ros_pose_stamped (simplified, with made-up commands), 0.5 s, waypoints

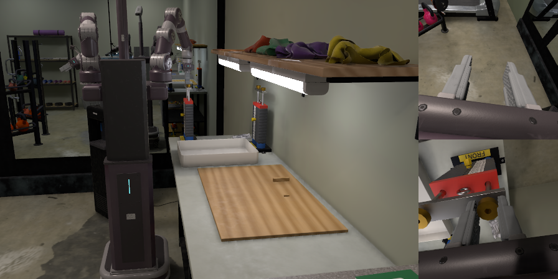R 400 -365 393, -1 1 -100, 100 0 -1, 29. L 460 421 477, 23 85 -48, 96 -27 -2, 46. Base. Camera -2050 -156 662, 96 -14 -26, -14 -99 0
right_pose: {position: {x: 0.4003, y: -0.3651, z: 0.3931}, orientation: {x: -0.708, y: -0.706, z: 0.000, w: 0.005}}
right_gripper: {position: 0.0287}
left_pose: {position: {x: 0.4599, y: 0.4215, z: 0.4774}, orientation: {x: -0.687, y: -0.517, z: -0.402, w: 0.314}}
left_gripper: {position: 0.0465}
base: {forward: 0.0000, left: 0.0000, turn_left: 0.000}

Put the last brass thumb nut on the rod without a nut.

right_pose: {position: {x: 0.4007, y: -0.3643, z: 0.3920}, orientation: {x: -0.975, y: -0.222, z: 0.003, w: 0.003}}
right_gripper: {position: 0.0236}
left_pose: {position: {x: 0.4603, y: 0.4216, z: 0.4773}, orientation: {x: -0.687, y: -0.517, z: -0.403, w: 0.314}}
base: {forward: 0.0001, left: 0.0000, turn_left: 0.000}
